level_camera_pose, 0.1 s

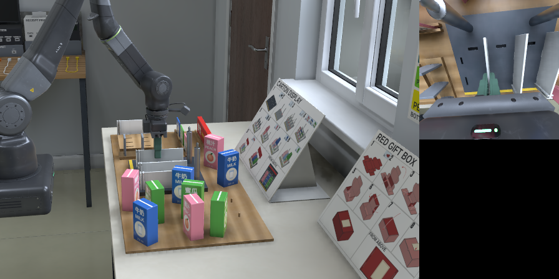R -150 698 1724, 0 100 0, 20 0 -98, 3. Base. Camera 1575, 1 35 94, 100 -2 0
R463674681500600500520500402003 B500500500

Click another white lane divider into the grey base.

R463675681500600500520500402000
